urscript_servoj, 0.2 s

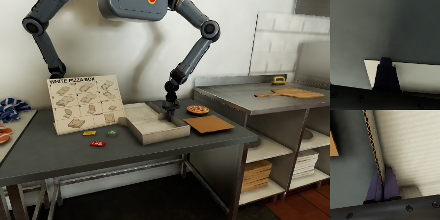R joints -57 21 -31 94 18 -34 32, -89 -194 15, 0 2 -100, 15 99 2, 7. L joints 56 32 -124 63 -54 5 -63, 297 345 40, -40 8 -91, -19 -98 0, 0. Torso joints 682. Base. Camera -1005 526 461, 76 -57 -31, -59 -81 2
servoj([-0.9885, 0.3598, -0.5406, 1.6460, 0.3092, -0.6016, 0.5606]) # right
rq_move(237) # right
servoj([0.9844, 0.5522, -2.1565, 1.0954, -0.9453, 0.0918, -1.1049]) # left
rq_move(255) # left
set_torso([0.682])
set_base([0.000, 0.000, 0.0000])

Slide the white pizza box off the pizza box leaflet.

servoj([-0.9854, 0.3569, -0.5409, 1.6362, 0.3146, -0.6021, 0.5584]) # right
rq_move(255) # right
servoj([0.9854, 0.5519, -2.1571, 1.0992, -0.9469, 0.0897, -1.1040]) # left
set_base([0.000, 0.000, -0.0001])
